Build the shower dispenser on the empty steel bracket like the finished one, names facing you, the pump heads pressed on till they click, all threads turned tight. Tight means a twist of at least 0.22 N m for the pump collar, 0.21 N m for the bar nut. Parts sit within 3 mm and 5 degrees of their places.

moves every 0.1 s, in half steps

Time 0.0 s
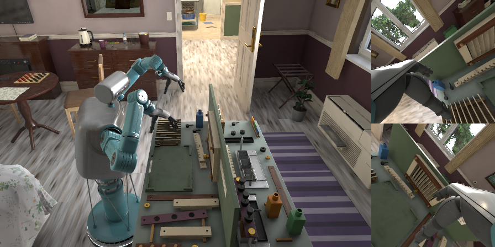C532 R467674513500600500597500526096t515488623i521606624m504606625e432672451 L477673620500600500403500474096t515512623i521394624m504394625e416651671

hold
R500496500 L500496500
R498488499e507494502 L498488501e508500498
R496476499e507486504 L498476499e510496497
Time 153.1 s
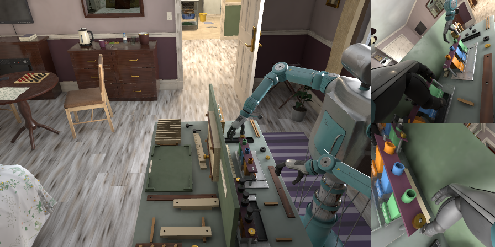C532 R574731575500600500413500450070t511504624i521589625m504589625e643646626 L611710464484598514575521437058t515490624i522417626m504417625e666653376

R526500478
R515498470t506501500
R511498465t508502500
R514498473t507505501
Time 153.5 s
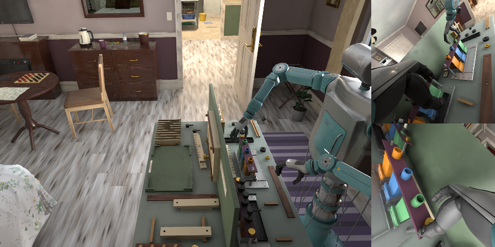C532 R578731569500600500413500450073t515501624i521589625m504589625e644648626 L611710464484598514575521437058t515490624i522417626m504417625e666653376

R521498488t505507501
R526500524t500502500
R523498548t498500500
R514498539t497499500
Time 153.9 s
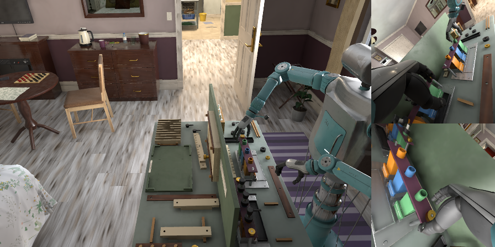C532 R582731575500600500413500451070t517505624i521589625m504589625e648648630 L611710464484598514575521437058t515490624i522417626m504417625e666653376

hold
hold
hold
Rt500502500i500497500m500497500
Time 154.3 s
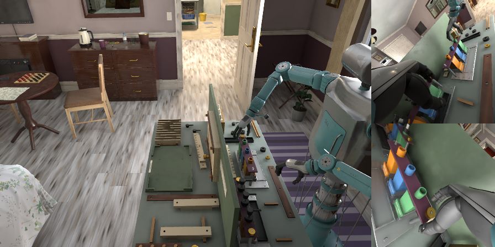C532 R583731575500600500413500451070t515504625i521589625m504589625e650648631 L611710464484598514575521437058t515490624i522417626m504417625e666653376

Rt500505500i500495500m500495500
Ri500495500
R500500500t500504500i500495500m500495500
Rt500504500i500495500m500495500
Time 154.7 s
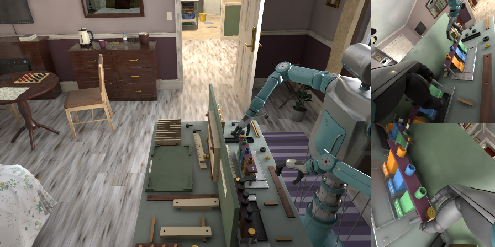C532 R583731575500600500413500451060t515509625i521583625m504583625e650648631 L611710464484598514575521437058t515490624i522417626m504417625e666653376

Rt500504500i500495500m500495500
Rt500504500i500495500m500495500
Rt500504500i500495500m500495500
Rt500504500i500495500m500495500
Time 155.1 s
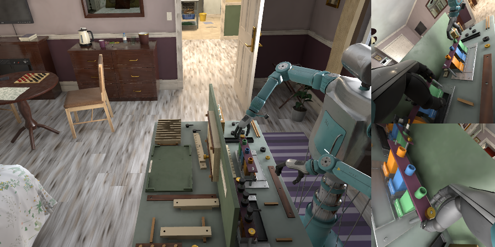C532 R583731575500600500413500451049t515513625i521577625m504577625e650648631 L611710464484598514575521437058t515490624i522417626m504417625e666653376

Rt500504500i500495500m500495500
Rt500504500i500495500m500495500
Rt500504500i500495500m500495500
Rt500504500i500495500m500495500
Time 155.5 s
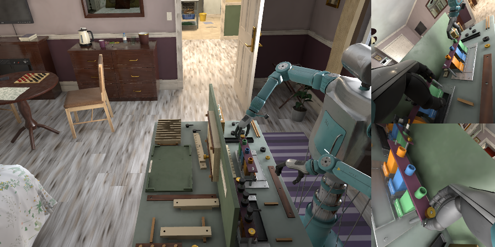C532 R583731575500600500413500451038t515518625i521571625m504571625e650648631 L611710464484598514575521437058t515490624i522417626m504417625e666653376

Rt500505500i500495500m500495500
Rt500505500i500495500m500495500
Rt500505500i500495500m500495500
Rt500505500i500495500m500495500
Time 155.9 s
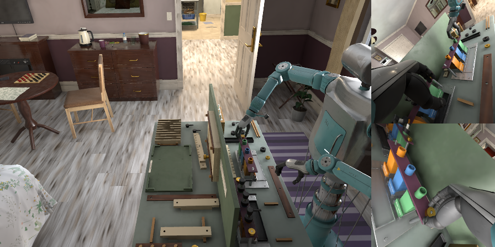C532 R583731575500600500413500451027t516523625i521565625m504565625e650648631 L611710464484598514575521437058t515490624i522417626m504417625e666653376

Rt500505500i500495500m500495500
Rt500505500i500495500m500495500
Rt500501500i500499500m500499500
Rt500512497i500493498m501497498
Rt502523492i499487494m501493496
Rt503531488i499481492m501490495
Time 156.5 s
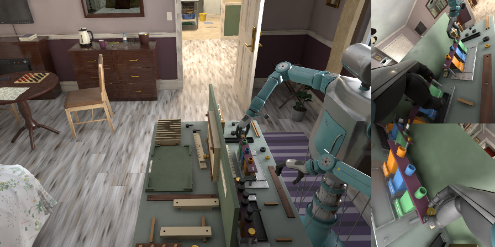C532 R583731575500600500413500451020t515527624i521561625m504562625e650648631 L611710464484598514575521437058t515490624i522417626m504417625e666653376

Rt503529489i499482493
Rt503529489i499482493m500489496
hold
hold
R498498500500510500500
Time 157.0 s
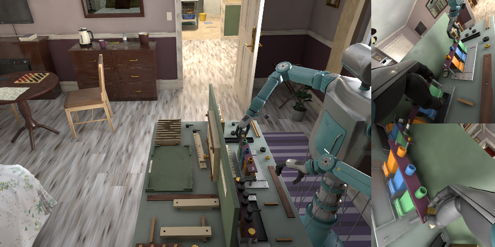C532 R583731575500600500413500451018t516528624i522561625m503562625e650648631 L611710464484598514575521437058t515490624i522417626m504417625e666653376

R498498500500522500500
R498500500500526500500
R498498500500526502500
R498498500500528502500
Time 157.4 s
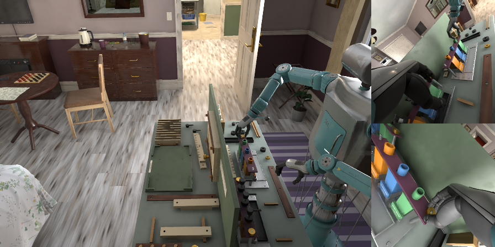C532 R583731575499600500405500468018t516528624i522561625m503562625e651650631 L611710464484598514575521437058t515490624i522417626m504417625e666653376

R498498500500528500500
R498498500500526500500
R498498500500526500500
R498498500500526500500
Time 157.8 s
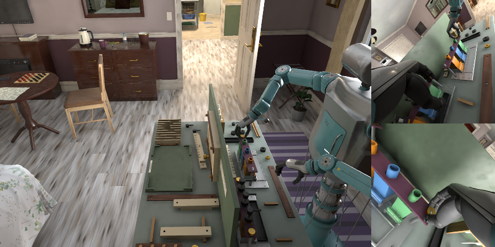C532 R582731576500600500401500488018t516528624i522560625m503562625e650653630 L611710464484598514575521437058t515490624i522417626m504417625e666653376

R498498500500524500500e489500493
R498498500500516500500
hold
hold
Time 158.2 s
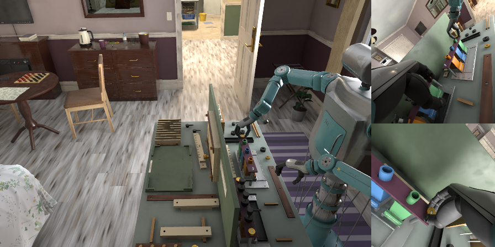C532 R582731576500600500400500498018t516528624i522560625m503562625e648653629 L611710464484598514575521437058t515490624i522417626m504417625e666653376

R498498500500510500500
R498498500500520500500
R498498500500526500500
R498498500500526500500
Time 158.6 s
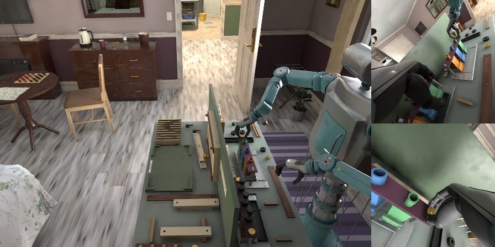C532 R582731576500600500401500512018t515528624i522560625m503562625e647654628 L611710464484598514575521437058t515490624i522417626m504417625e666653376

R498498500500526500500
R498498502500526500500
R498498502500526500500
R498498502500528500500
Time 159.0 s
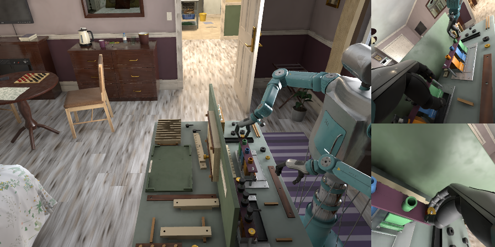C532 R582731576499600500405500531018t514528624i522560625m503562625e645656626 L611710464484598514575521437058t515490624i522417626m504417625e666653376

R498498502502528500500
R498498502502524500500
R500498502500516500500
hold
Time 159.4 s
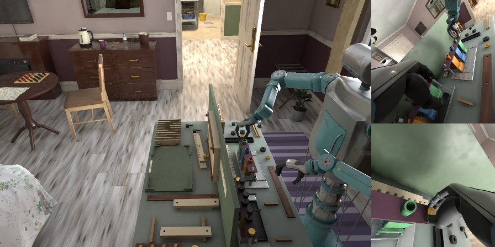C532 R582731575499600500410499544018t513528624i522560625m503562626e642658623 L611710464484598514575521437058t515490624i522417626m504417625e666653376

Rt507529489m501488494
hold
Rt506523493i498487495m501491496
Rt501508498i499496499m500497499
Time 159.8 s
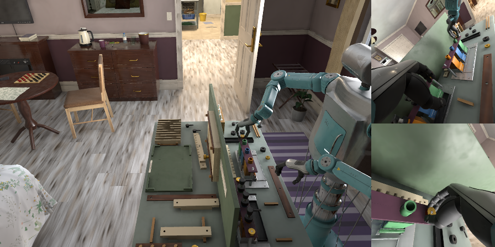C532 R582731576499600500410499544019t514527624i521561625m503562625e642658623 L611710464484598514575521437058t515490624i522417626m504417625e666653376

Rt499500500i500501500m500501500
R500500502t499499500m500501500
Rt500499500i500501500m500502500
Rt500499500i500502500m500503500
Rt500496499i500506500m500507500
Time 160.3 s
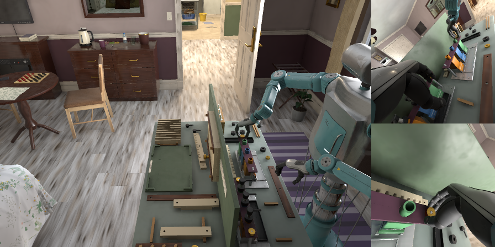C532 R582731576499600500410499544025t513524625i522563625m503565626e642658623 L611710464484598514575521437058t515490624i522417626m504417625e666653376

Rt501494500i500510500m500508500
Rt502496500i500508500m501506500
Rt502499500
R500500500500498500500t501501500i499501500
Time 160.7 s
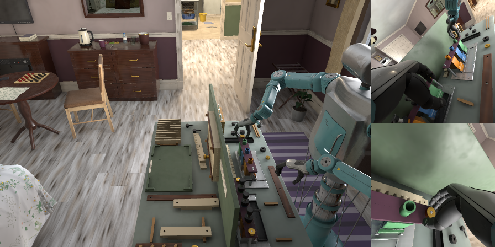C532 R582731576499600500410499544037t515520624i522572625m504572626e642658623 L611710464484598514575521437058t515490624i522417626m504417625e666653376

R500500500500484500500e505488508
R502500500500470500500t500501500
R502498498500464500500
R502500500500462500500
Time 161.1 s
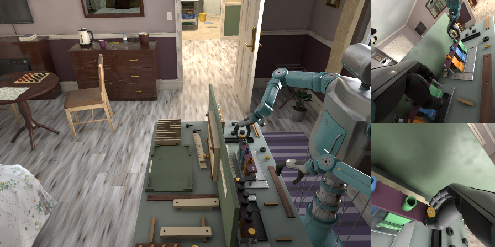C532 R582731576499600500403499524036t515521624i521572625m504572626e644656626 L611710464484598514575521437058t515490624i522417626m504417625e666653376

R500500500500462500500
R500500500500462500500
R500500500500462500500
R500498500500462500500
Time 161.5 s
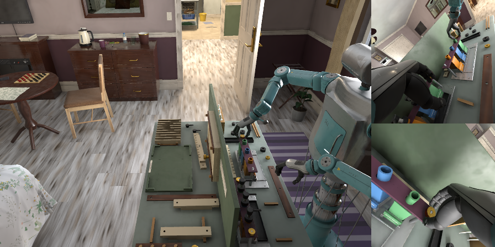C532 R582731576499600500400499496036t515521624i521572625m504572626e649654629 L611710464484598514575521437058t515490624i522417626m504417625e666653376

R500498500500464500500
R502500500500464498500
R502502500500462498500e502480504
R500500500500462500500
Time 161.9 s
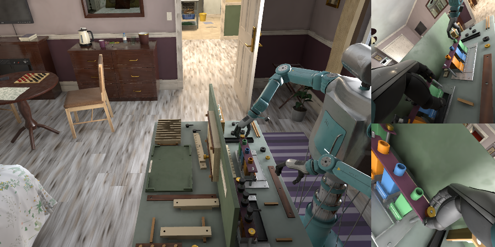C532 R583731576500600500405500469036t515521624i521572625m504572626e650651631 L611710464484598514575521437058t515490624i522417626m504417625e666653376

R500500498500462500500
R500500500500466500500
R500498500500478500500
R500500500
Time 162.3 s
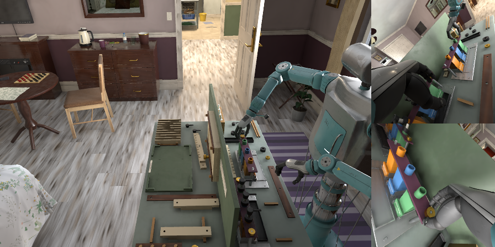C532 R583731576500600500413500450036t515521624i521572625m504572626e650647631 L611710464484598514575521437058t515490624i522417626m504417625e666652376

hold
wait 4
R502500500
hold
hold
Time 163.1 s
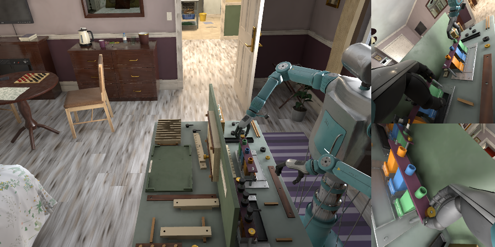C532 R583731575500600501413500451036t515521624i521572625m504572626e650648631 L611710464484598514575521437058t515490624i522417626m504417625e666652376

hold
Rt500505500i500496500m500494500
hold
Ri500496500
Rt500504500i500496500m500494500
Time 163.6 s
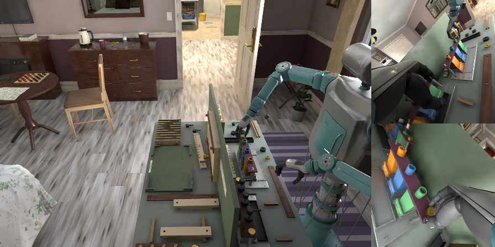C532 R583731575500600501413500451026t515526624i521568625m504566626e650648631 L611710464484598514575521437058t515490624i522417626m504417625e666652376

Rt500504500i500496500m500494500
Rt500499500i500496500m500494500
Ri500495500m500499499
hold
R500500502i500495500
Rt501507499i500497499m500496499
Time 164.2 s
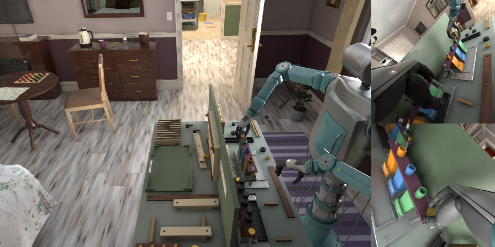C532 R583731575500600500413500450023t515525624i521562626m504564625e650647631 L611710464484598514575521437058t515490624i522417626m504417625e666652376

Rt502516496i500491497m500493498
Rt502519495i499489496m500492498
Rt502521494i499487495m500491497
hold
Rt502522493i499486494m501490496
Rt502525491i499484494
Rt503528490i499483493m501489495
R500500502500506500500
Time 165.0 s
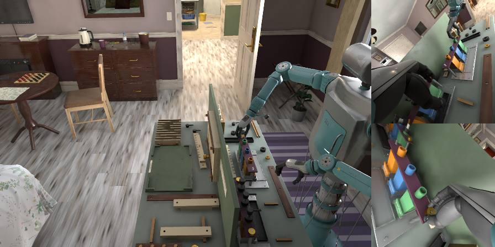C532 R583731575500600501413500451018t515528624i521561625m504562625e650647631 L611710464484598514575521437058t515490624i522417626m504417625e666652376

R500500500500516500500
R500500502500524500500
R500500502498528500500
R498498502500528500500
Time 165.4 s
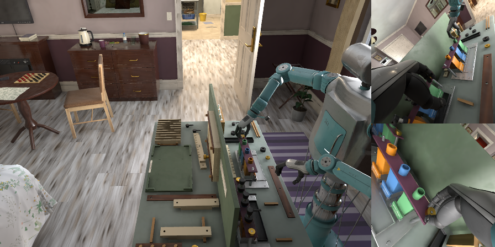C532 R583731575500600500406500466018t512528624i521561625m504563626e651650631 L611710464484598514575521437058t515490624i522417626m504417625e666652376

R498498502500528500500
R498500502500528502500
R498500502500528502500
R498498504500528500500
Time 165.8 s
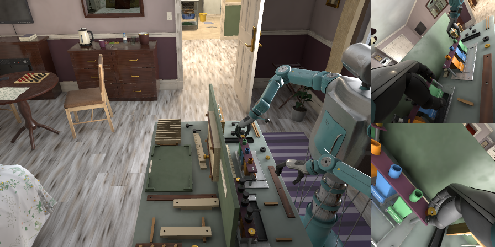C532 R583731575499600500401499485018t511528624i521560625m504563626e650653630 L611710464484598514575521437058t515490624i522417626m504417625e666652376

R498498504500528500500t509528490i499484494m501487495
R498500504500522500500e491502495
hold
hold
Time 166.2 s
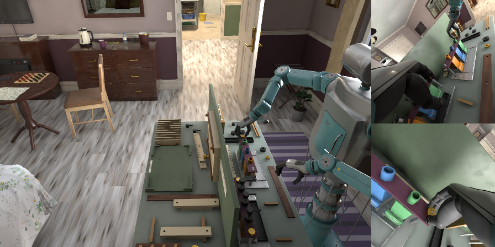C532 R583731575499600500400499496018t510528624i522560625m504563626e649653629 L611710464484598514575521437058t515490624i522417626m504417625e666653376

Rt511528490m500487494
hold
Rt506515496i499492497m500493497 Lt500496500i499503499m500504500
Rt499500500i500499500m501500500
Rt500499500i500501500m501501500 Lt500498500i500499500m500501500
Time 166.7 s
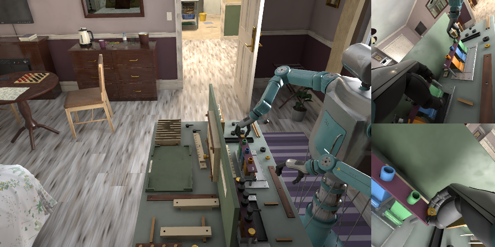C532 R583731575499600500400499496019t510528624i523560625m504563626e649653629 L611710464484598514575521437053t515487624i521419625m504420625e666653376

Rt500499500i500502500m501502500 Lt500494500i500502500m500501500
Rt501499500i500502500m500502500 Lt500499500
R500500502t500498500i500502500m500503500 Lt500497500m500502500
Rt502492500i499509500m500509500 Lt500501500m500501500
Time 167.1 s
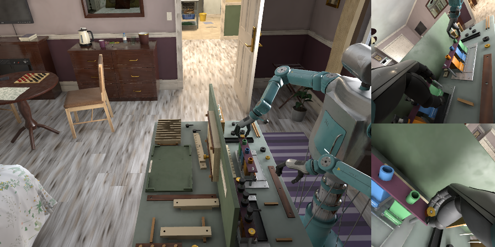C532 R582731576499600500400499497024t510525624i523564625m504566626e649653630 L611710464484598514575521437049t515484624i521421625m504421625e666653376

Rt503491500i499514500m500510500 Lt500501500
Rt504494500i499511500
Ri499505500
hold
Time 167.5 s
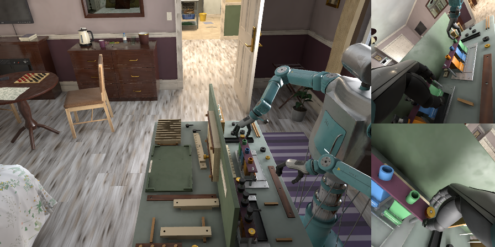C532 R582731576500600500400500497043t514518624i522576625m504575626e649653630 L611710464484598514575521437049t515485624i521421625m504421625e666653376

hold
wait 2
R504488498500498500500
R510466497500494500500
R527460491500482500500
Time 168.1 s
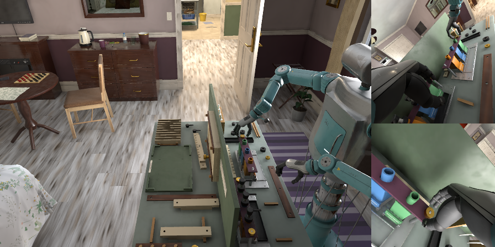C532 R583728575500600500400499495043t514518624i521575625m504575626e650652631 L611710464484598514575521437049t515485624i521421625m504421625e666653376

R553478483500462500500
R570498475500448500500
R578508475500444500500
R578518475500444500500
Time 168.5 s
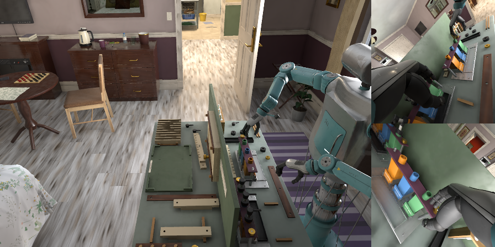C532 R597725571499600500407499462043t514518624i521575625m504575626e659650635 L611710464484598514575521437049t515485624i521421625m504421625e666653376

R578530475500444498500e523496510
R578544473500444498500e511498505
R578556473500444500500
R572560477500448500500
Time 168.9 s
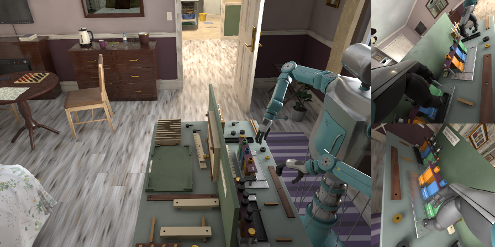C532 R613734565499600500431499428043t514518624i521575625m504575626e662650637 L611710464484598514575521437049t515485624i521421625m504421625e666653376

R562556480500456498500
R545546484500468498500
R523534492500482500500
R510524497500492500500
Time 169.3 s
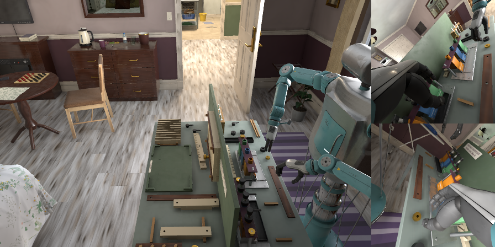C532 R623744562499600500450500413043t514518624i521575625m504575626e659653635 L611710464484598514575521437049t515485624i521421625m504421625e666653376

R504514500
R500508500
hold
hold
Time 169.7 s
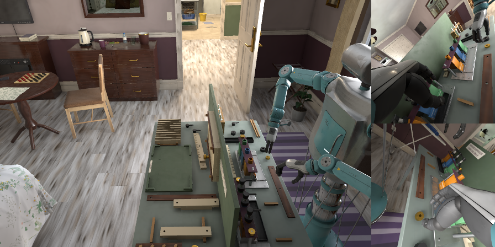C532 R624746562500600500451500413043t514518624i521575625m504575626e659654635 L611710464484598514575521437049t515485624i521421625m504421625e666653376

hold
R498522496
R497546492
R499560494
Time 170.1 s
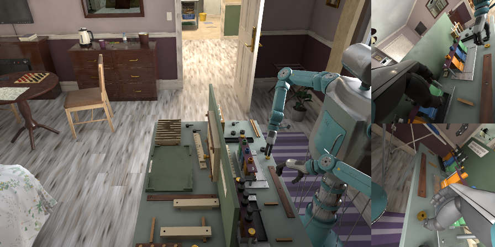C532 R623753561500600500451500413043t514518624i521575625m504575626e657657633 L611710464484598514575521437049t515485624i521421625m504421625e666653376

R500560498500502500500
R500546500
R500530500
R500516500
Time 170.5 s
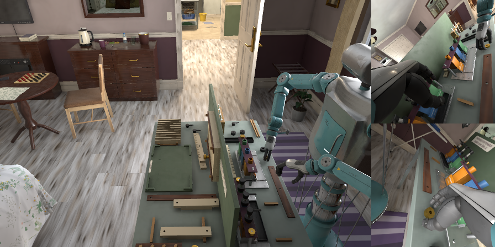C532 R623761561500600500450500413043t514518624i521575625m504575626e656665631 L611710464484598514575521437049t515485624i521421625m504421625e666653376

R500508500
R500504500
hold
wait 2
Rt501506500i500495500m500494499
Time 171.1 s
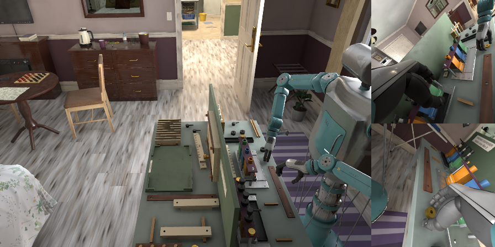C532 R623762561500600500450500413043t514518624i521575625m504575626e656665630 L611710464484598514575521437049t515485624i521421625m504421625e666653376

hold
Ri500495500m500494500
Rt500504500i500495500m500495500
Rt500503500i500495500m500496500
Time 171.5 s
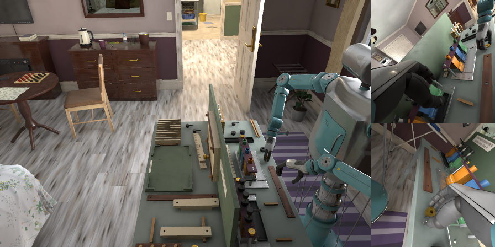C532 R623762561500600500450500413032t515523624i521570625m504569625e656665630 L611710464484598514575521437049t515485624i521421625m504421625e666653376

Rt500503500i500495500m500495500
Rt500504500i500495500m500495500
Ri500495500m500495500
Rt500501500i500495500m500498500
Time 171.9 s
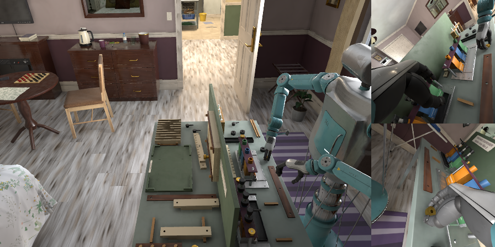C532 R623762561500600500450500413023t515526624i521564626m504564626e656665630 L611710464484598514575521437049t515485624i521421625m504421625e666653376

Rt500502500i500499500
Rt500506499i500497499m500499499
Rt501509498i500497498m500498499
R498486498t500507498 L492490501
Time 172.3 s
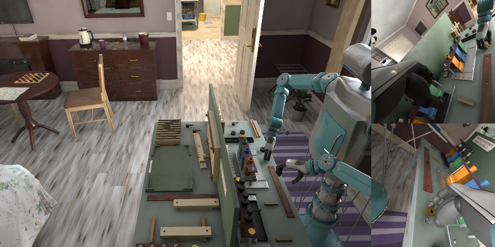C532 R623762561500600500450500413022t515527624i521563625m504563625e656665630 L611710464484598514575521437049t515485624i521421625m504421625e666653376

R495458494500502500500t501508498i500495499m500496499 L480472504500504500500
R484432475500508500500t500507499 L467450507500508500500
R465416449500520500500e479480494 L455428510500512500500
R451408430500526500500t501508499e464490481 L445414511500514500500
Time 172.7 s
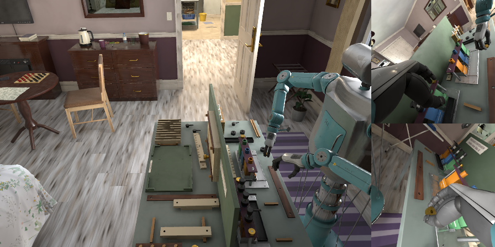C532 R620750555500600500444500417021t515527625i522562626m504563625e655661631 L604700465485598515572521434049t515485624i521421625m504421625e662649377

R447406423500528500500t501510498e453496472 L441410514500514500500
R447410423500530500500t501511497i499494498e442498461 L449420513500512500500
R444414419500532500500 L461436510500510500500
R440424413500534500500 L472456507500508500500
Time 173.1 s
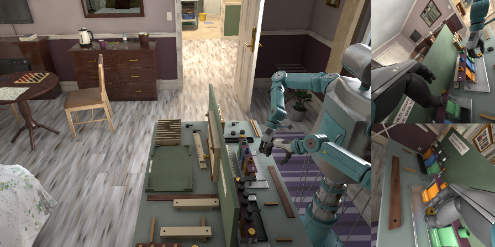C532 R609733541500600500429500429020t515528624i521562626m504563626e643660623 L594684468486598516566521428049t515485624i521421625m504421625e654642381

R435440406500536500500m500496498 L482472504
R430460398500540502500 L490486501500502500500
R426480394500542502500e426516376 L494492501
R430492400500540502500e442514375
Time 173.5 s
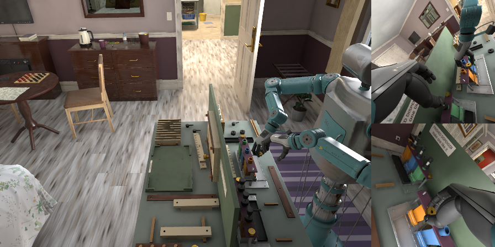C532 R595721520500600500413500451020t515528624i521562625m504563625e626663601 L591679468487598516563521426049t515485624i521421625m504421625e652641382

R438498411500534502500e459512385 L500498500
R454508434500526500500e478514412
R475518464500514500500e491514449
R489520487500506502500
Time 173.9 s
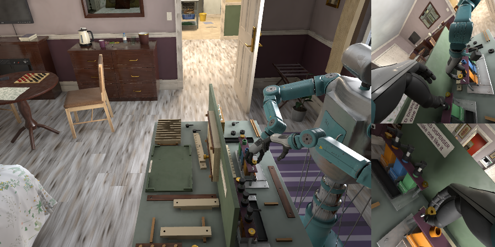C532 R583722503501600500404501473020t515528624i521562625m504563625e620665582 L591678468487598516563521426049t515485624i521421625m504421625e652641382

R496516498t501508498i500495499m500496499
R498508500t501507499i500496499m500497499
R500504500
hold
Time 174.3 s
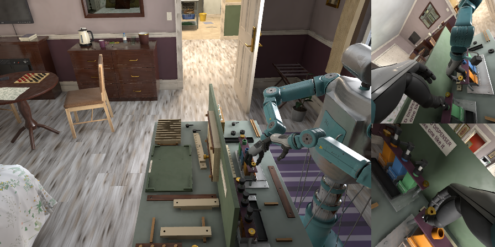C532 R583724502500600500404500474020t515527625i521562626m504563625e620666581 L591678468487598516563521426049t515485624i521421625m504421625e652641382

Rt500507498
hold
R502504500499500506500
R508508501499500516500
